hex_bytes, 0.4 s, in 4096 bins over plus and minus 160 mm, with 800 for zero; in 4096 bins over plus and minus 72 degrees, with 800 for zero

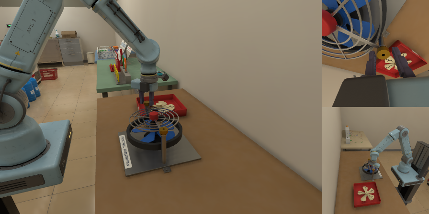R -47 288 680, 0 100 0, -86 0 50, 35. Base. Camera 429, -1 41 91, 100 2 0

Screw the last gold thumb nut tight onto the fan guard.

7508598027FA80124F824800800800
